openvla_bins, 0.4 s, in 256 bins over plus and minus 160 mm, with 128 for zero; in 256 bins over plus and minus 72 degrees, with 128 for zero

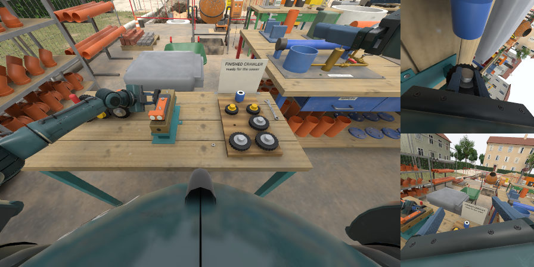R 277 -220 243, -35 -67 65, 86 -50 -5, 110. L -233 -171 653, 43 -23 87, 1 -97 -26, 27. Base. Head 0 50. Camera 1296, 1 -64 -77

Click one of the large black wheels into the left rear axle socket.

128 128 128 128 128 128 255 100 128 128 128 123 126 0 128 127 127 128 128
